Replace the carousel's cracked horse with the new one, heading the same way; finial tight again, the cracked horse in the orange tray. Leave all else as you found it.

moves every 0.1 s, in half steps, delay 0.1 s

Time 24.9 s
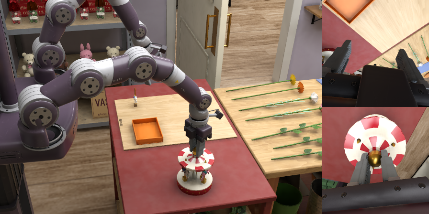C533 R535736537500600500563500423025e485635517 L496703621529595512557473578094e441591598

R498498500500384500500
R496498500500382500500
R496498500500380500500
R496498498500382500500
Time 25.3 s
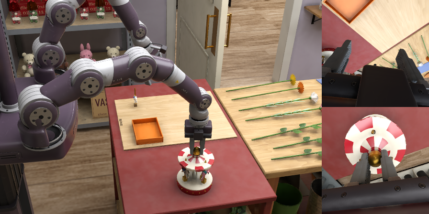C533 R535736537500600500600500497025e485635517 L496703621529595512557473578094e441591598

R496498498500382500500
R496498498500384500500
R496498498500380500500
R496498498500380500500
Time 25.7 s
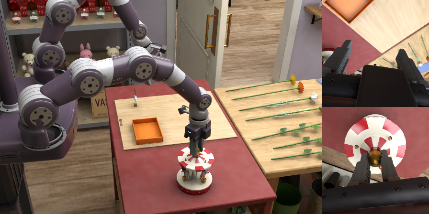C533 R535736537499600500556500583025e485635517 L496703621529595512557473578094e441591598

R498498498500382500500
R498498498500382498500
R498498496500382498500
R498498496498382500500
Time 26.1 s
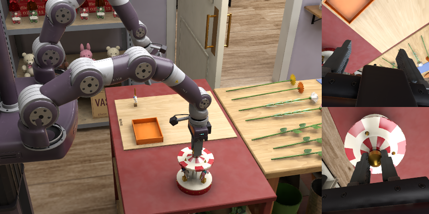C533 R535736537500600500469500595025e485635517 L496703621529595512557473578094e441591598

R498498496498382500500
R498498498500382500500
R498498496500380498500
R498498496500380498500
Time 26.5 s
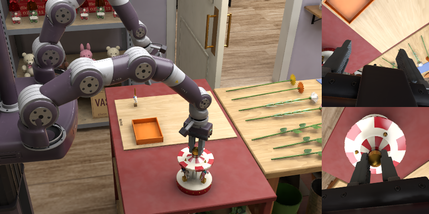C533 R535736537499600500407499536025e485635516 L496703621529595512557473578094e441591598

R498498496498382498500
R500498498498382498500
R500498498500380498500
R500498498500382498500
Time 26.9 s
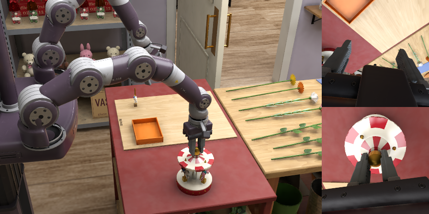C533 R535736537499600500414499449025e484635517 L496703621529595512557473578094e441591598

R500498498500382498500
R500498498500382500500
R500498498500382500500
R500498498500406498500
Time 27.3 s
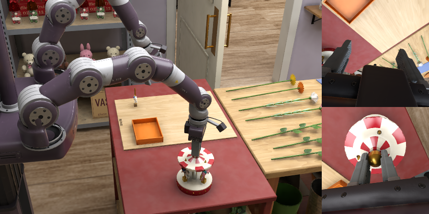C533 R535736537499600500486500401025e484635517 L496703621529595512557473578094e441591598

R500498498500456498500
R500498500500490500510
R500498500500500500509
hold
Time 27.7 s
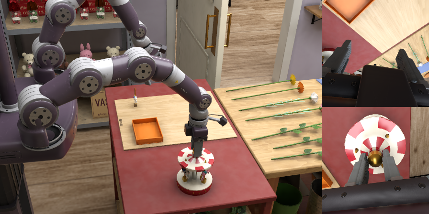C533 R535736537499600500517500401031e485635516 L496703621529595512557473578094e441591598

R496500498
R496498498500528498500e504494502 Le500502500
R496498498500574500500
R496498498500606500500
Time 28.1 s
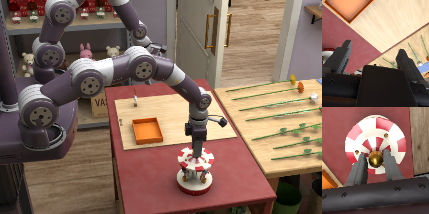C533 R535736537500600500508500400034e485635517 L496703621529595512557473578094e440591598

R498498498500618500500
R500498498502618500500
R498498498502620500500
R498498498500620500500
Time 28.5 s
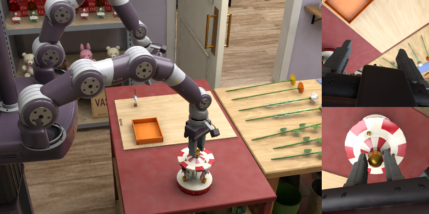C533 R535736537500600500431500427034e485635517 L496703621529595512557473578094e440591598

R498498498500620500500
R498498500500620500500
R498498500500620500500
R496500498500618500500
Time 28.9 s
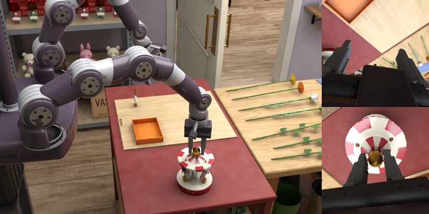C533 R535736537500600500400500509034e485635517 L496703621529595512557473578094e440591598

R496498498502618500500
R498498498502618500500
R498498498500616500500
R498498498500618500500
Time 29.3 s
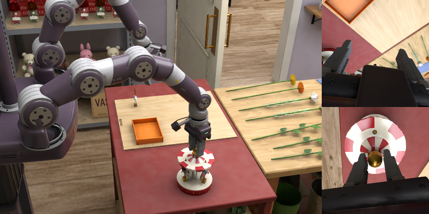C533 R535736537500600500455500589034e485635517 L496703621529595512557473578094e440591598

R498498498502620500500
R498498498502618500500
R498498498502618500500
R498498498500618500500
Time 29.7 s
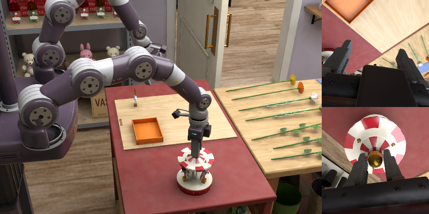C533 R535736537500600500542500591034e485635517 L496703621529595512557473578094e440591598

R498498498500616500500
R498498500502618500500
R498498500502618500500
R498498498500618500500
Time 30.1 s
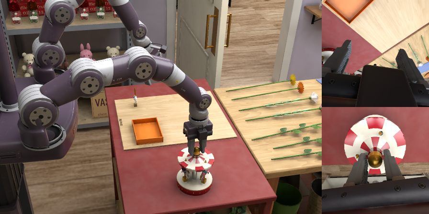C533 R535736537500600500597500524034e485635517 L496703621529595512557473578094e440591598

R496498498500620500500
R496498498500618500500
R498498498500618500500
R498498498500590498500
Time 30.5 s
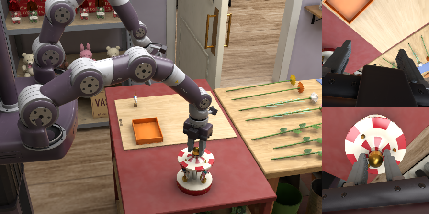C533 R535736537499600500579500439034e485635517 L496703621529595512557473578094e440591598

R498498498500544498500
hold
hold
R498498500500498500466
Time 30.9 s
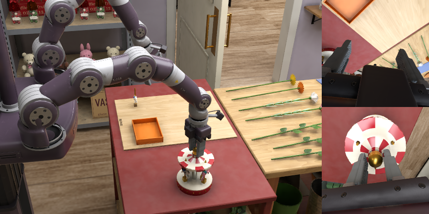C533 R535736537500600500557500418034e485635517 L496703621529595512557473578094e440591598

hold
hold
hold
R498498498500492500500
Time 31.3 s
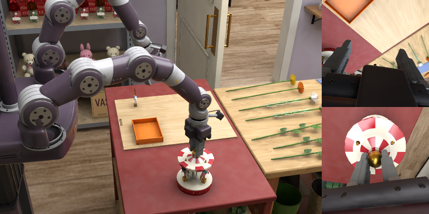C533 R535736537500600500557500418026e485635517 L496703621529595512557473578094e440591598

R498498498500450500500
R498498498500406500500
R498498498500386500500
R498498498500382500500
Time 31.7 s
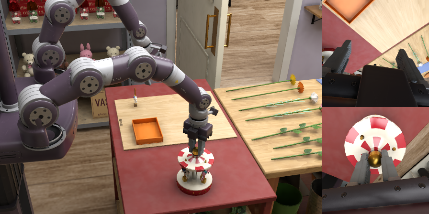C533 R535736537500600500588500453026e485635517 L496703621529595512557473578094e440591598

R498498498500380500500
R498498498500380500500
R498498498498382500500
R498498498498382500500
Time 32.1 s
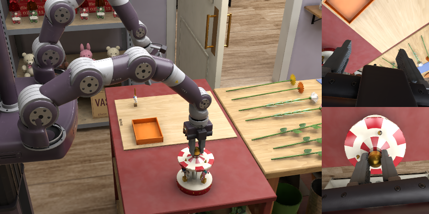C533 R535736537500600500595500530026e485635516 L496703621529595512557473578094e440591598

R498498498500380500500
R498498498500380500500
R498498498500382500500
R498498498500380500500
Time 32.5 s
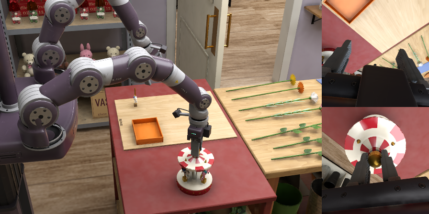C533 R535736537500600500526500597026e485635516 L496703621529595512557473578094e440591598

R498498498500382498500
R498498498500382498500
R498498498498382500500
R498498498498382500500e506498504 Le500502500
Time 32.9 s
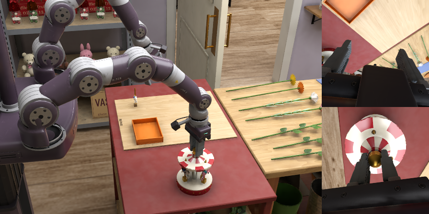C533 R535736537500600500441500580026e484635516 L496703621529595512557473578094e440591598

R498498498500380498500
R498498498500382498500
R498498498498382498500
R498498498498382498500
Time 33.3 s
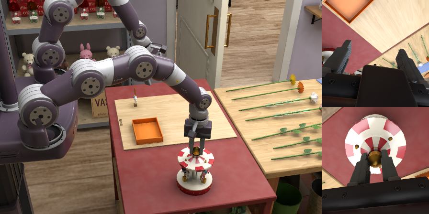C533 R535736537499600500400499503026e485634517 L496703621529595512557473578094e440591598

R498498498500382498500
R498498498500380500500
R498498498500380498500
R498498498500382498500
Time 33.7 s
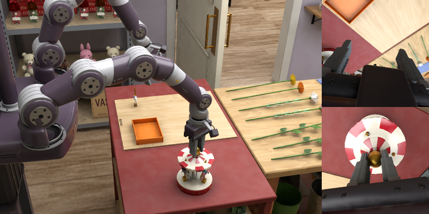C533 R535736537499600500435499424026e485635517 L496703621529595512557473578094e440591598

R498498498500382500500
R498498498500390500500
R498498498500430498500
R498498498500474500510
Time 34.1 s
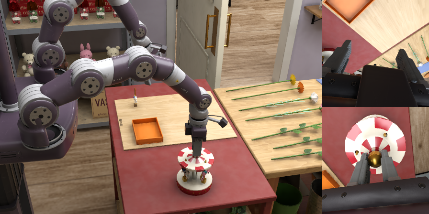C533 R535736537500600500512500401026e485635517 L496703621529595512557473578094e440591598

R498498498500496500508
hold
hold
R498498500500510500500
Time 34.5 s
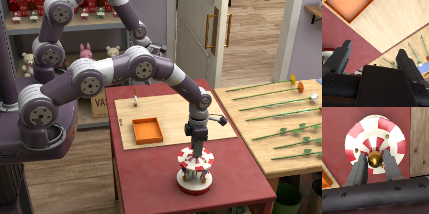C533 R535736537500600500517500401034e485634517 L496703621529595512557473578094e440591598

R498498500500550500500
R498498498500594500500
R498498498500614500500
R498498498500618500500
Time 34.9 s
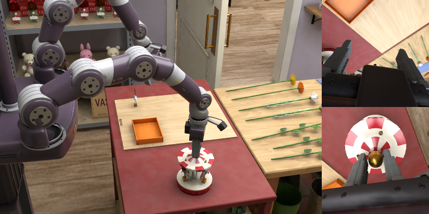C533 R535736537500600500470500405034e485635517 L496703621529595512557473578094e440591598

R496498498500620500500
R496498498500618500500
R496498498500618500500
R498498498500618500500
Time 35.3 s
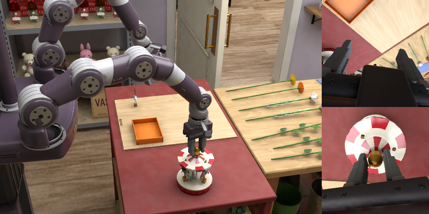C533 R535736537500600500406499465034e485635517 L496703621529595512557473578094e440591598

R498498498500618500500
R498498498502618500500
R498498498502618500500
R498498498500610500500
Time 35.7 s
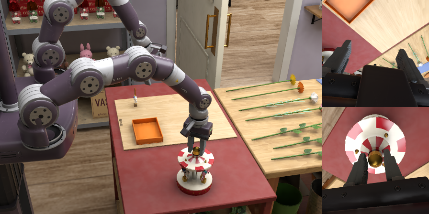C533 R535736537500600500414500551034e485635517 L496703621529595512557473578094e440591598

R498498500500568500500
R498498500500524500500
hold
hold
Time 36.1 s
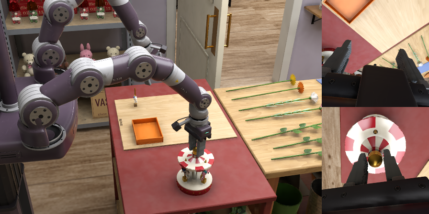C533 R535736537500600500443500582034e485635517 L496703621529595512557473578094e440591598

R498498498500498500466
hold
hold
hold
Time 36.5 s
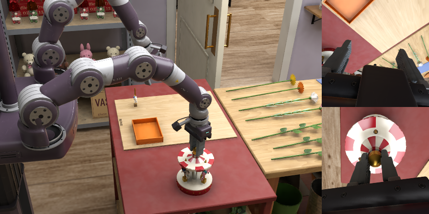C533 R535736537500600500442500582025e485635517 L496703621529595512557473578094e440591598

R498498498500492500500
R498498498500450500500
R498498498500406500500
R498498498500386500500
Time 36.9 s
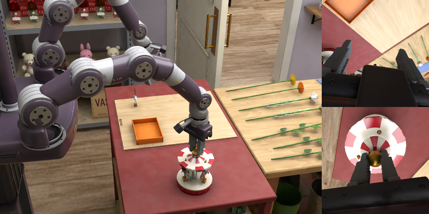C533 R535736537500600500423500564025e485635517 L496703621529595512557473578094e440591598

R498498498500382500500
R498498498500382500500
R498498498500382500500
R498498498500382500500
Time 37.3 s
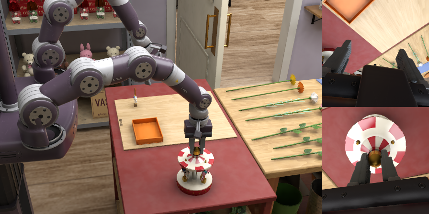C533 R535736537499600500402499481025e485635517 L496703621529595512557473578094e440592598

R498498498500382498500
R498498498500382498500
R498498498500382500500
R498498498500380500500
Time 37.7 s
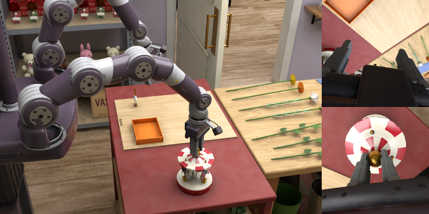C533 R535736537500600500454500411025e485635517 L496703621529595512557473578094e440592598

R498498498500388500500
R498496498500432498500
R498496498500476498500
hold
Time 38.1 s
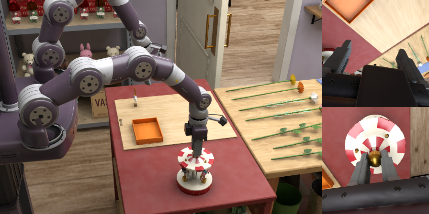C533 R535735537500600500516500401025e484635517 L496703621529595512557473578094e440592598

hold
R490482508500500500500
R480468522500498500500
R460474546500496500500
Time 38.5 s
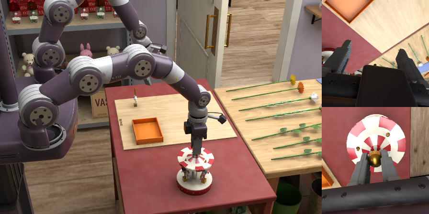C533 R534733538500600500517500401025e484633517 L496703621529595512557473578094e440592598

R440490568500494502500
R430496582500492502500
R430500584500492500500
R432510582502494500500
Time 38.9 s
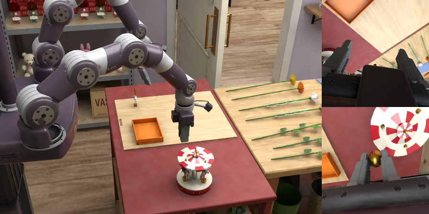C533 R521731553500600499522499402025e478628525 L496703621529595512557473578094e440591598

R436524576502494502500
R450556556
R468586534502496500500
R486602514
